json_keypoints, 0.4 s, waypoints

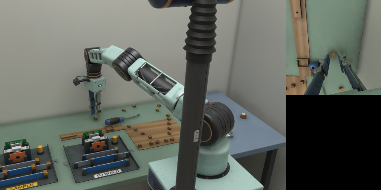R 694 176 42, 0 0 -100, 96 28 -1, 28. Base. Camera -694 529 803, 83 -36 -43, -38 -92 3
{"arm": {"points": [694.5, 175.9, 162.1, 671.1, 168.8, 42.2, 716.7, 182.3, 41.9]}, "base": [0.0, 0.0, 0.000]}

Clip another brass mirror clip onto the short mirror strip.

{"arm": {"points": [693.9, 175.8, 143.3, 670.4, 169.1, 23.4, 716.3, 181.8, 23.1]}, "base": [0.1, 0.0, 0.000]}
